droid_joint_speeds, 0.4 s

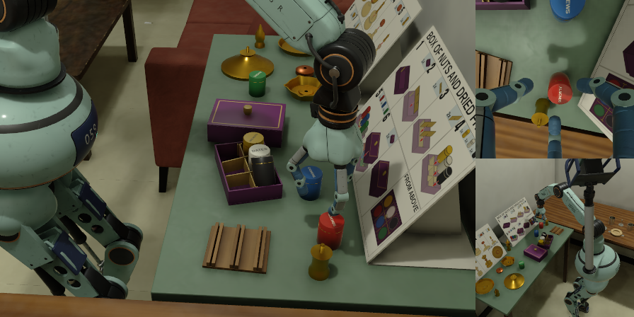R joints 22 50 71 3 53 -9, 563 -231 882, -1 0 -100, 97 -25 -1, 62, tips 0 -39 147, 34 20 147, -34 19 146. Torso joints 288. Base. Camera 460 -941 1476, -6 80 -60, 100 7 0

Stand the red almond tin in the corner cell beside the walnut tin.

[0.03, 0.16, -0.26, 0.00, 0.10, -0.03, 0.56, 0.000, 0.000, 0.000, 0.000, 0.000, 0.000, 0.000, 0.000, 0.000, 0.000, 0.000, 0.000, 0.000]
